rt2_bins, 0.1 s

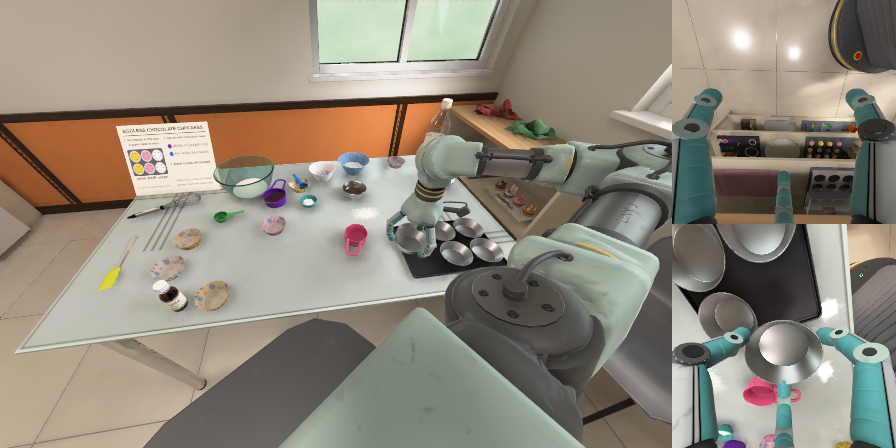R 263 -466 90, 1 1 -100, -16 99 1, 81, tips 0 -50 147, 42 24 147, -42 24 147. L 67 622 140, 0 0 -100, -1 -100 0, 142, tips 0 82 147, 71 -41 147, -71 -41 147. Base. Head -40 45. Camera 83 -52 547, 54 -46 -70, -64 -77 0

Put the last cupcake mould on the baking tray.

0 120 122 128 128 128 129 136 128 128 128 128 128 128 128 128 128 128 128 128 128 128 128 0 128 128 128 128 128 128 128 128 128 128 128 128 128 128
